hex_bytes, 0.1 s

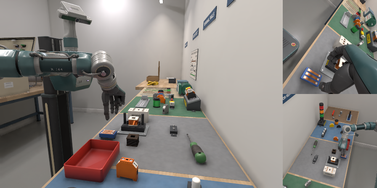R -123 201 620, 0 100 0, 17 0 99, 62, tips 15 8 125, 24 85 126, 6 85 125, -10 40 64, -21 39 58. Base. Camera 302, 0 19 98, 100 0 0

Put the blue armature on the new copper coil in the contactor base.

81B7E586A8008008005A38008008008008008008008008008008008007FB800812800800800
